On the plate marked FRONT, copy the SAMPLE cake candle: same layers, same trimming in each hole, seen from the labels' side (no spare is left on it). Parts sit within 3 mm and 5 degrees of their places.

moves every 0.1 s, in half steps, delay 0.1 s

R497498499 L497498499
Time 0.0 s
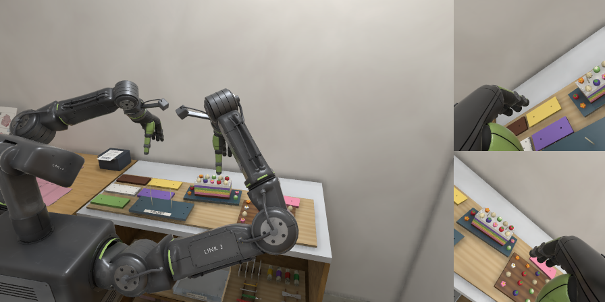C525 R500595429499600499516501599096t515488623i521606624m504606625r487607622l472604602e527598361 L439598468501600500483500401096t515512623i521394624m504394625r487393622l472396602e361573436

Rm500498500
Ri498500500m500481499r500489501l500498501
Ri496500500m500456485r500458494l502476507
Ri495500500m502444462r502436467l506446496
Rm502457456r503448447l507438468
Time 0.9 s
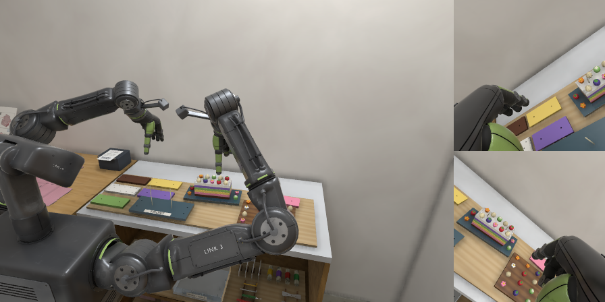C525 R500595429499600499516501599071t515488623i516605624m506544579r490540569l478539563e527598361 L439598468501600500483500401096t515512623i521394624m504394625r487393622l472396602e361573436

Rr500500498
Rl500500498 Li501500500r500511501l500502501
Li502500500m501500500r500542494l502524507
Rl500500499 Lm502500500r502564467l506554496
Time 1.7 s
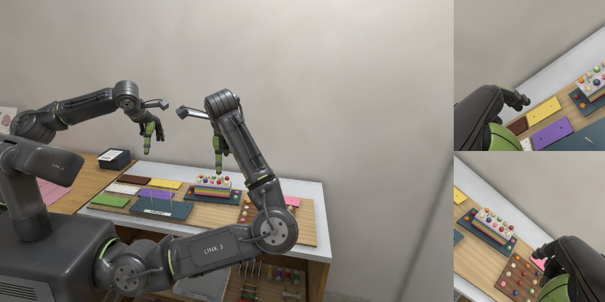C525 R500595429499600499516501599072t515488623i516605624m506544574r490540566l478539560e527598361 L439598468501600500483500401096t515512623i524395624m506394625r490460571l478462570e361573436

Rt500501500i500499500 Lt500499500i500501500m500501500r500500497l501500495
R497496499t500512501i499489501 L497496499t500488501i500515501m500512500l501500497
R497492499 L497494499i500515501l500500498
Rt500515501i500485501 L496494497t500486501i500513500m500512500
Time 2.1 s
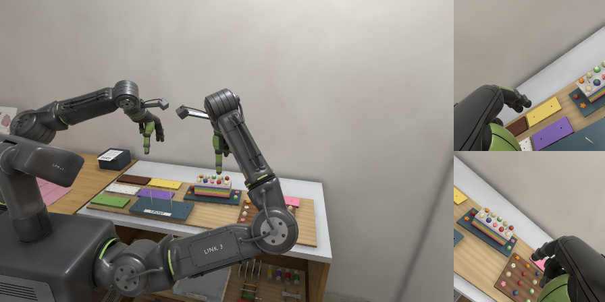C525 R500594429499600499516501599058t515497624i515596625m506544574r490540566l478539560e527597361 L439598468501600500483500401083t515503624i524407626m506403625r490460566l479461560e361573436

Rt500513500i500486500 Lt500495500i500504500m500505500
Rt500514500i500487500 Lt500495500i500502500m500505500
Rt500513500i500488500 Lt500496500i500502500m500501500
Rt500512500i500487500 Lt500490500i500505500m500504500r500499498l501500498
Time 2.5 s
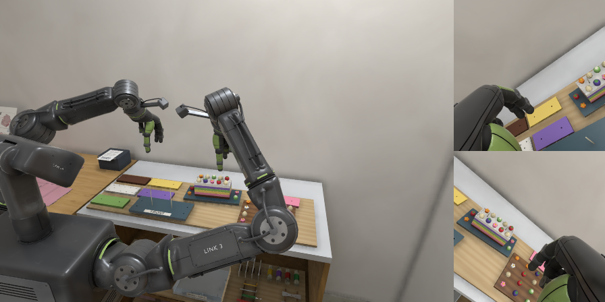C525 R500594429499600499516501599034t515512624i515581625m506544574r490540566l478539560e527597361 L439597468501600500483500401070t515496624i524412625m506409625r490460566l478461560e361573436

Rt500510500i500488500 Lt500496500i500502500m500502500r500499500l501500500
Rt500509500i500489500 Lt500502500i500498500
R495496498t500508500i500495500 L496496500i500497500r500500501l500500501
Rt500502500i500496500 L495496498
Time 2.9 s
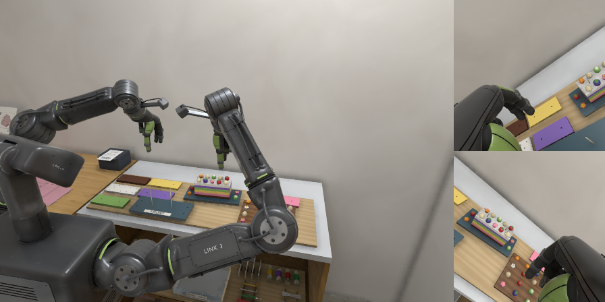C525 R500594429499600499516501599018t515523624i515568625m506544574r490540566l478539560e527597361 L439597468501600500483500401066t515493624i524413625m506411625r490460566l479461560e361573436

Rt500503500 Lt500501500
Rt500502499i500496499
Rt500510497i501489497m500500497r500501498l501501498
R497496499t500503499i500497499m500500499r500501500l501500500
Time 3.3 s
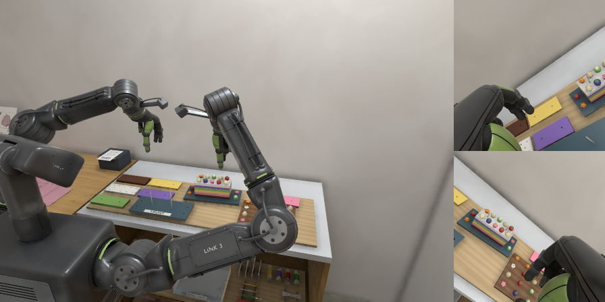C525 R499594428499600499516501599010t515528624i516563624m506544574r490540566l479539559e527597361 L438597468501600500483500401068t515495624i524412625m506411625r490460566l479461560e361572436

R497486499t501507499i501494499m500500498r500501498l500500498e502494504 L497488499e504490498
R497470499t500495502i499506502m500500502r500500501l500500501e502478504 L497472499e504474498
R497458499t500501500i500499500m500500501r500499500l500500499e501464502 L497456499e504460498
R496448497t499495501i499506501m500500502r500500501l500500501e498456501 L497448499e505456497
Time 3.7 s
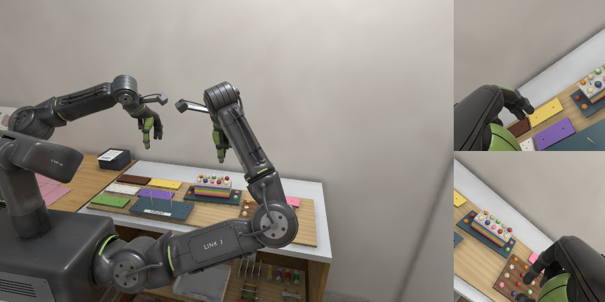C525 R499590429499600499517501599007t515531624i516562625m506543573r490540565l479539559e527594362 L438593468501600500483500401068t515495624i524412625m506411625r490460566l479461560e361570436

R497450499r500500501e500456500 L497450499e505456497
R497454499e500458500 L499454498e504458498
R497456499e502460499 L499456498e504458498
R497458499e502462499 L497458499e502458499
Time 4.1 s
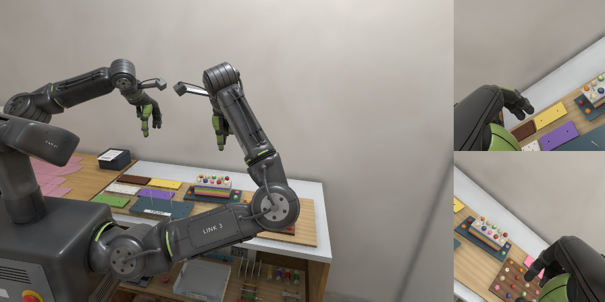C525 R499579429499600499516501599012t515527624i515565625m506544574r490540566l478539559e526584362 L439582468501600500483500401068t515495624i524412625m506411625r490460566l479461560e361560435

R497466499e503468496 L497466499e499462503
R496480497e505482496 L496482497e498474505
hold
hold
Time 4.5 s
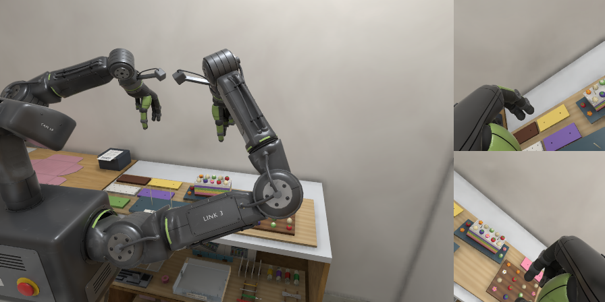C525 R499574428499600500517501599012t515527624i515566625m506544574r490540566l478539559e527577362 L439577468501600500483500401068t515495624i524412625m506411625r490460566l479461560e361552436

hold
hold
hold
B498495499
R497498499 B495485495
